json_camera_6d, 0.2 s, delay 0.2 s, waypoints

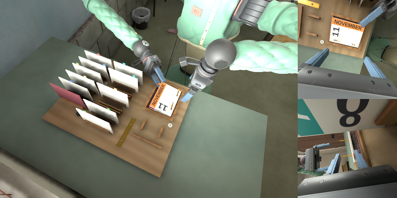R 58 -78 793, 45 84 -30, -23 43 87, 43. L 161 -44 682, -24 43 87, 41 -77 49, 110. Base. Camera 1530, 2 -53 -85
{"right": {"position": [0.058, -0.078, 0.793], "rotation": [-0.864, 0.323, -0.386, -0.229, 0.430, 0.873], "gripper": 0.043}, "left": {"position": [0.161, -0.044, 0.682], "rotation": [-0.882, -0.472, -0.013, 0.405, -0.770, 0.492], "gripper": 0.110}, "base": [0.000, 0.000, 0.000]}

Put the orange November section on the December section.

{"right": {"position": [0.035, -0.120, 0.804], "rotation": [-0.864, 0.322, -0.387, -0.228, 0.434, 0.871], "gripper": 0.044}, "left": {"position": [0.161, -0.044, 0.682], "rotation": [-0.882, -0.471, -0.012, 0.405, -0.771, 0.492], "gripper": 0.110}, "base": [0.000, 0.000, 0.000]}
